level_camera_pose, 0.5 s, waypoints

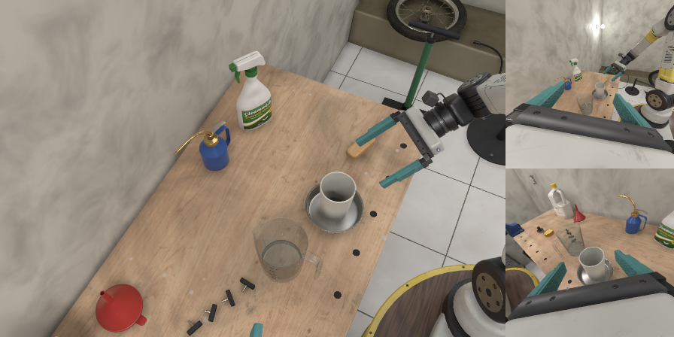R 222 907 562, -82 51 -28, -32 0 95, 110. L 24 623 109, 9 39 92, 94 27 -20, 110. Camera 1112, -5 85 52, 100 6 0
R556727391418551472468500595110 L506656277509539592594527480110

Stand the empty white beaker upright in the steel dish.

R556725391418550472467500595110 L506656277509538592594527480110
